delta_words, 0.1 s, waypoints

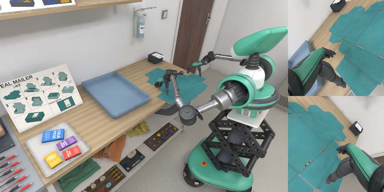R 500 806 1417, 2 100 -2, -86 3 51, 96, tips 15 -12 123, 21 106 124, 4 103 126, -13 107 122, -28 104 102. L 192 799 1135, 4 100 -5, 43 -6 -90, 96, tips 15 12 123, 21 -106 124, 4 -104 126, -13 -107 122, -28 -104 102. Base. Camera 1643, 3 61 79, 100 -5 0

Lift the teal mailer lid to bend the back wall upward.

R left 22 up 3 near 57 tipaway 2 ccw 10 tipleft 6t500500500i500500500m500503500r500500500 L left 47 up 14 near 6 tipaway 5 cw 18 tipleft 1t500500500i500500500m500497500 B500500500
